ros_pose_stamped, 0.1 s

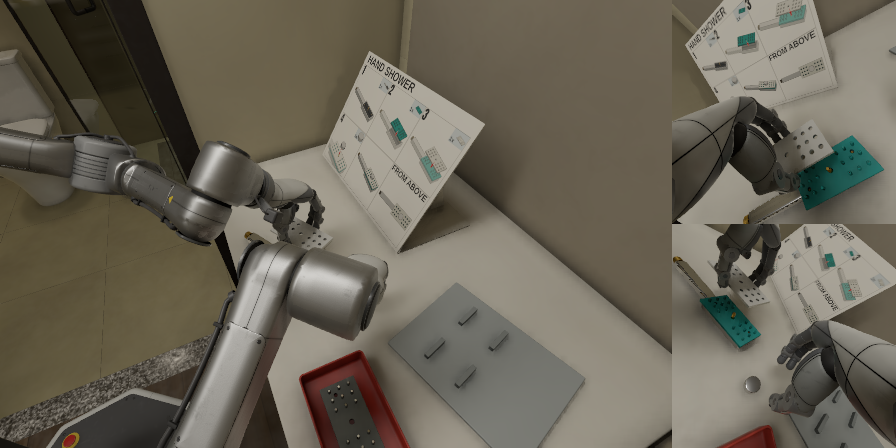R 686 -230 70, 1 0 -100, 78 63 0, 46, tips 13 20 134, 26 81 135, 7 82 135, -11 44 71. L 685 -35 80, 0 0 -100, -94 -35 0, 53, tips 13 -14 134, 26 -83 135, 8 -84 135, -11 -47 60. Base. Camera 521 -482 565, 34 62 -71, 85 -52 -5
right_pose: {position: {x: 0.6858, y: -0.2303, z: 0.0698}, orientation: {x: 0.429, y: 0.903, z: 0.000, w: 0.004}}
right_gripper: {position: 0.0458}
right_thumb: {thumb_x: 0.0135, thumb_y: 0.0196, thumb_z: 0.1339}
right_index: {index_x: 0.0258, index_y: 0.0814, index_z: 0.1354}
right_middle: {middle_x: 0.0068, middle_y: 0.0818, middle_z: 0.1351}
right_ring: {ring_x: -0.0107, ring_y: 0.0435, ring_z: 0.0709}
left_pose: {position: {x: 0.6855, y: -0.0355, z: 0.0804}, orientation: {x: 0.821, y: -0.571, z: 0.002, w: 0.001}}
left_gripper: {position: 0.0528}
left_thumb: {thumb_x: 0.0126, thumb_y: -0.0142, thumb_z: 0.1342}
left_index: {index_x: 0.0265, index_y: -0.0829, index_z: 0.1350}
left_middle: {middle_x: 0.0075, middle_y: -0.0835, middle_z: 0.1354}
left_ring: {ring_x: -0.0109, ring_y: -0.0468, ring_z: 0.0602}
base: {forward: 0.0000, left: 0.0000, turn_left: 0.000}

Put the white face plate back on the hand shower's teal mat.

right_pose: {position: {x: 0.6858, y: -0.2305, z: 0.0698}, orientation: {x: 0.429, y: 0.903, z: 0.000, w: 0.004}}
right_gripper: {position: 0.0461}
right_thumb: {thumb_x: 0.0133, thumb_y: 0.0196, thumb_z: 0.1339}
right_index: {index_x: 0.0258, index_y: 0.0819, index_z: 0.1354}
right_middle: {middle_x: 0.0068, middle_y: 0.0817, middle_z: 0.1351}
right_ring: {ring_x: -0.0107, ring_y: 0.0435, ring_z: 0.0708}
left_pose: {position: {x: 0.6788, y: -0.0556, z: 0.0723}, orientation: {x: 0.824, y: -0.567, z: -0.001, w: -0.003}}
left_gripper: {position: 0.0378}
left_thumb: {thumb_x: 0.0116, thumb_y: -0.0332, thumb_z: 0.1320}
left_index: {index_x: 0.0256, index_y: -0.0742, index_z: 0.1336}
left_middle: {middle_x: 0.0066, middle_y: -0.0756, middle_z: 0.1338}
left_ring: {ring_x: -0.0109, ring_y: -0.0469, ring_z: 0.0603}
base: {forward: 0.0001, left: 0.0000, turn_left: 0.000}
